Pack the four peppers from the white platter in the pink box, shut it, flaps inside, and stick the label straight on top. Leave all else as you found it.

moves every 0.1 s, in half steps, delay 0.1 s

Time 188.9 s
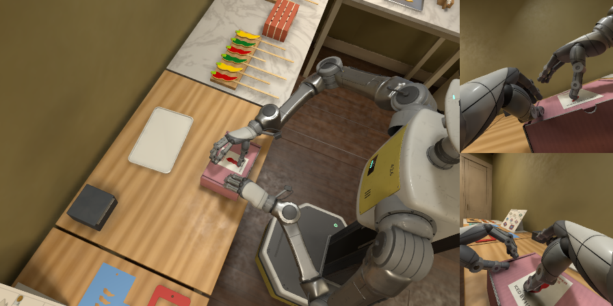C561 R527758377470571436415450485101t510495634i525612635m507612636r489613631e628729471 L530765363440563549565574485014t516463634i525434635m507433635r488433631e608772255

R462500481t500497499e460498481 Lt499503501
R444500508t500501500
R435502527 Lt499504501
R430500533
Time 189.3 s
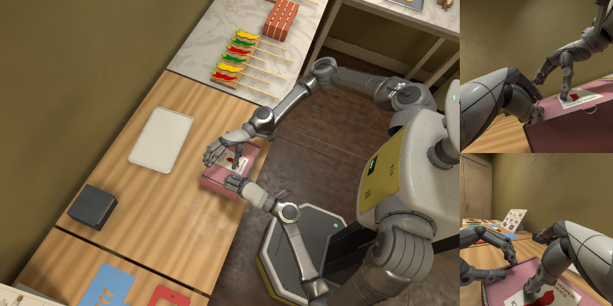C561 R517758377471571436414451485102t509494633i525612635m507612636r489613631e620728468 L530764363440563549565574485014t516463634i525434635m507433635r488433631e608772255

R432500534 Lt499505501
R441500536
R472500542
R500500549 Lt499506501
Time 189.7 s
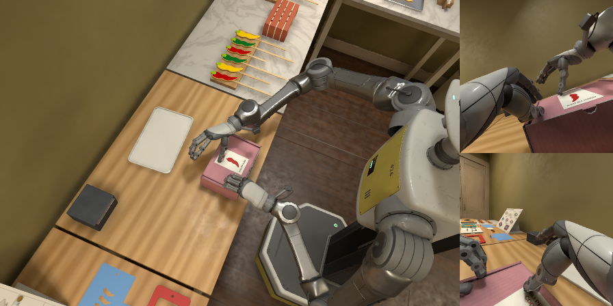C561 R506758384471571436414451485100t510496634i525612635m507612636r489613631e615726466 L530764363440563549565574485014t516464634i525434635m507433635r488433631e608772255

R522500554
R531500546
R545500521 Lt499507501
R558502493
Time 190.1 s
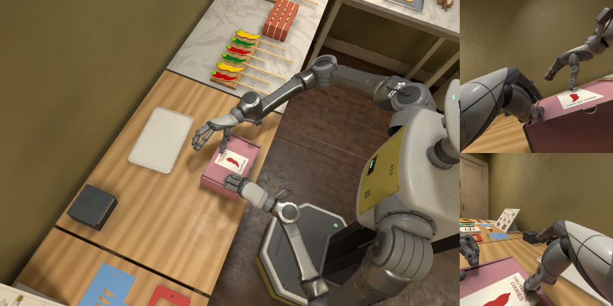C561 R511758393470571436414450485099t510497634i525612635m507612636r489613631e623726471 L530764363440563549565574485015t516464634i525434635m507433635r488433631e608772255

R567502472
R572502467 Lt499507501
R571502465
R564502469 L500502500t499508502
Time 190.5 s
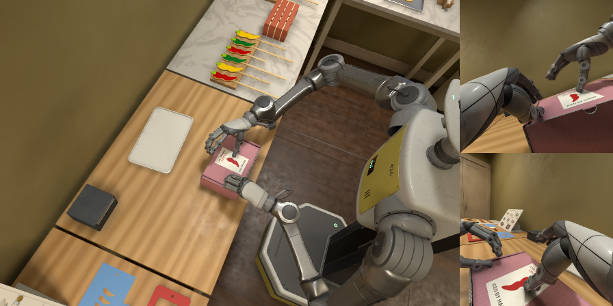C561 R525758387470571436415450485099t510497634i525612635m507612636r489613631e632728474 L530764363440563549565574485015t516464634i525434635m507433635r488433631e608772255

R534500481 L493500504
R501500498 L483500506
R476500510 L472504511
R467500515 L467506515
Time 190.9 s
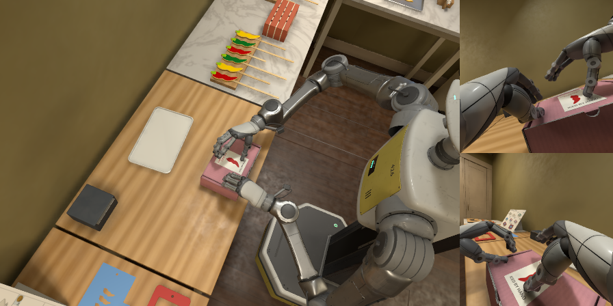C561 R528758386470571436415450485100t510496634i525612635m507612636r489613631e633728474 L527764364440563549565574485016t516465634i525434635m507433635r488433631e606772257

R471500514 L469504514
R476496510 L476500510t498510501i500498500m500499500r500498500e474498513
R487478505 L489482505t498514501i500495500m500495500r500494500e477496506
R499454504t500498500 L501458496t497519500i500491500m500492500r500491500e479496499
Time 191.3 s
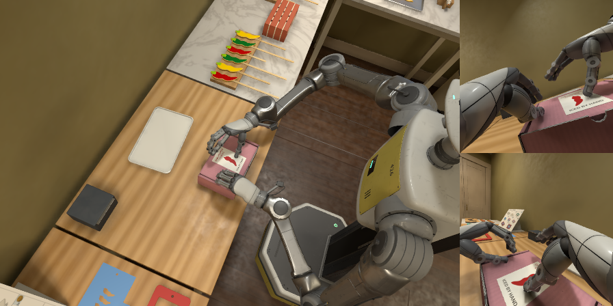C561 R522757388470571436414450485101t510495633i525612635m507612636r489613631e630726474 L522763366440563549566574485021t515469635i525432635m507431635r488431631e601772259

R519436518499500502500t499496500 L506436482502502501500t497520499i500489500m500490500r500489500e480492489
R538432534497498505500t499496500 L504426468503502503500t499508499i500489500m500489500r500489500e477488475
R552442550 L498428451503502503500t500503500i500489500m500489500r500489500e473480460
R559454559 L492434438t500502500i500489500m500489500r500489500e472474447
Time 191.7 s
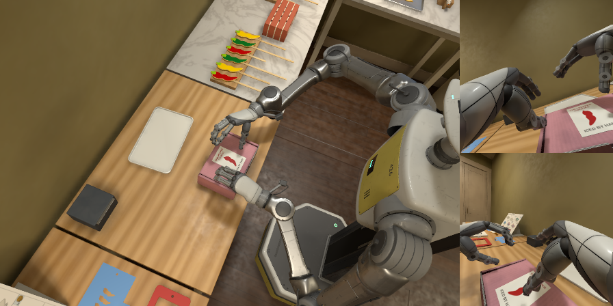C561 R529745395469569435416448485104t509490633i525612635m507612636r489613631e636717481 L522750361440562551564575485051t513485634i525418636m507418635r488417631e597769254

R562462562499500498500 L486436429t499506500i500489500m500489500r500489500e472468441
R564464562 L486438429500498500500t499509500i500489500m500489500r500489500e472464441
R558470555501500498500 L489446435498496501500t498510500i500489500m500489500r500489500e474464447
R549478545 L493458448498496499500t498511500i500489500m500489500r500489500
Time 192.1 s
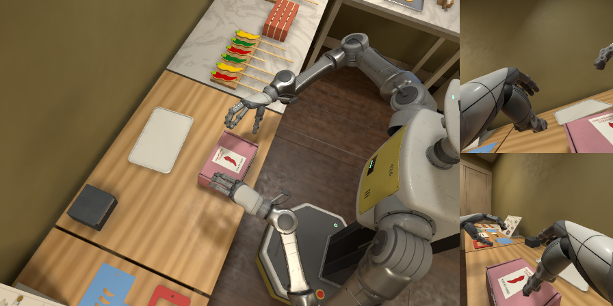C561 R541738408469570435415449486104t509490633i525612635m507612636r489613631e652708487 L519737347439562550565575486074t511494634i525404636m507404636r488403631e591762242

R529488525 L496476470498498499500t498511500i500489500m500489500r500489500
Lt498511500i500490500m500489500r501489500
Lt499509499m500490500r501491500
R499498498502500499500 Li500495499
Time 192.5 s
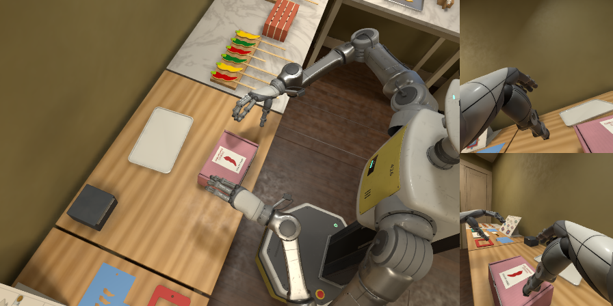C561 R544736411470570435415450485104t509490633i525612635m507612636r489613631e656706488 L519735343440563549565574485102t509508634i525390636m507390636r489389631e590760239

hold
hold
hold
hold
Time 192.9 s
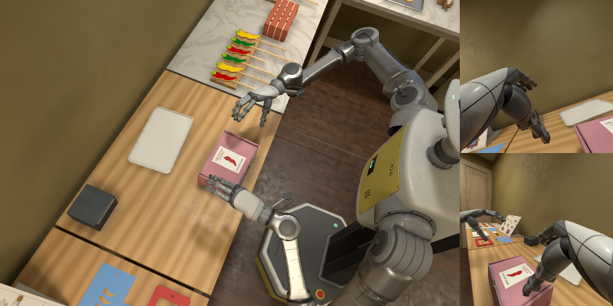C561 R544736411470571436415450485104t509490633i525612635m507612636r489613631e656705489 L519735343440563549565574485104t509510633i525388635m507387636r489387631e590760239

hold
hold
hold
hold
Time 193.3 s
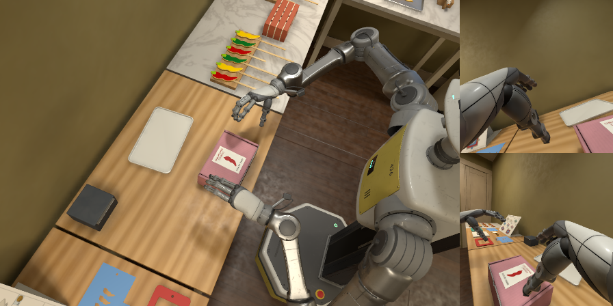C561 R544736411470571436415450485104t509490633i525612635m507612636r489613631e656705489 L519735343439563549565574485104t509510633i525388635m507387636r489387631e590760239

hold
hold
hold
hold
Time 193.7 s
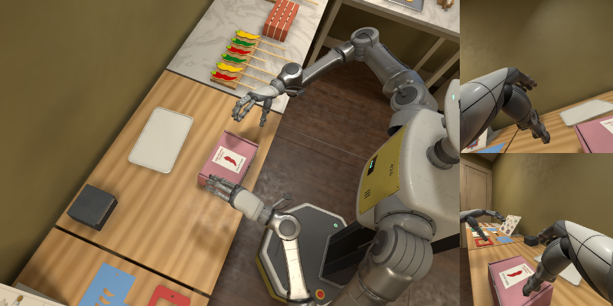C561 R544736411470571436415450485104t509490633i525612635m507612636r489613631e656705489 L519735343439563549565574485104t509510633i525388635m507387636r489387631e590760239

done
